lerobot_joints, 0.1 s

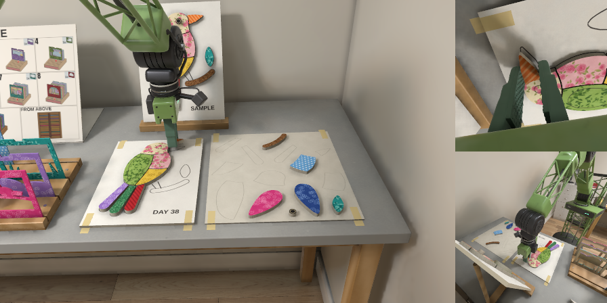R joints -11 58 75 0 48 78, 1021 191 16, 0 0 -100, -92 -39 0, 20. Torso joints 628. Camera 358 -220 503, 77 31 -56, 35 -94 -4
{"j1.pos": -11.3, "j2.pos": 57.8, "j3.pos": 74.5, "j4.pos": -0.2, "j5.pos": 47.7, "j6.pos": 78.5, "grip.pos": 19, "t1.pos": 628.4}

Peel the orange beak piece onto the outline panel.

{"j1.pos": -11.3, "j2.pos": 58.0, "j3.pos": 74.7, "j4.pos": -0.2, "j5.pos": 47.5, "j6.pos": 78.5, "grip.pos": 12, "t1.pos": 628.4}
